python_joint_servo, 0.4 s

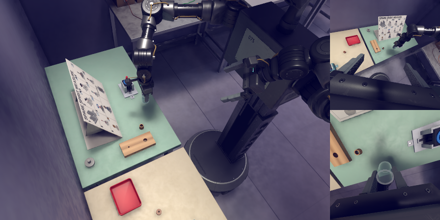R joints 88 35 -113 95 -66 -4 -24, 521 -274 136, 0 1 -100, -9 -100 -1, 40. L joints 126 39 -65 142 -75 15 -4, 390 106 577, 46 -51 -73, -61 -78 16, 110. Torso joints 912. Base. Camera 843 455 1162, -30 -48 -82, -89 46 6
right.servo_j([1.540, 0.602, -1.965, 1.667, -1.157, -0.064, -0.421])
right.gripper.move(0.040)
left.servo_j([2.202, 0.677, -1.128, 2.479, -1.301, 0.264, -0.072])
left.gripper.move(0.110)
torso.move(0.912)
base.move(0.000, 0.000, 0.000)

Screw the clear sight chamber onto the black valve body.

right.servo_j([1.623, 0.771, -2.000, 1.572, -1.177, 0.033, -0.501])
right.gripper.move(0.030)
left.servo_j([2.202, 0.676, -1.129, 2.478, -1.301, 0.264, -0.073])
